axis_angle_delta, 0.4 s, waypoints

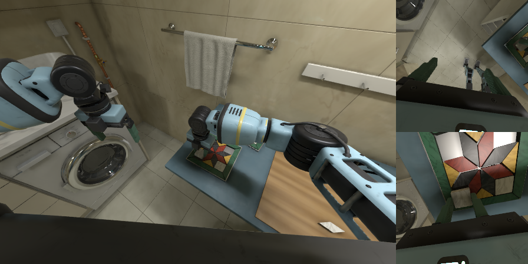R 511 16 832, 1 -1 -100, -47 -88 0, 42. L 432 287 1011, 0 0 -100, 0 -100 0, 110. Base. Camera 171 5 1353, 66 4 -75, 7 -100 0

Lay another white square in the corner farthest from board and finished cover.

right position: -0.1 0.0 -0.5; rotation: 0.62 -0.48 -0.61 0.1; gripper: 3.6
left position: 0.0 0.0 0.0
base: -0.1 0.0 0.0
